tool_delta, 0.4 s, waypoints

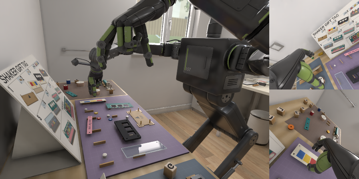R -212 290 801, 7 99 -13, -41 15 90, 53, tips 15 13 124, 24 80 125, 6 80 125, -10 40 66, -21 39 60. L -14 51 364, 0 100 0, 91 0 40, 96, tips 15 12 123, 23 -106 124, 6 -106 125, -10 -40 66, -21 -39 60. Base. Camera 345, 1 31 95, 100 -5 0

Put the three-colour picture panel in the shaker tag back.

R501502509501500503501t500500500i500500500m500500500r500500500l500500500 L500501499500500500500t500500500i499500500m500500500r500500499l500500500 B500499500
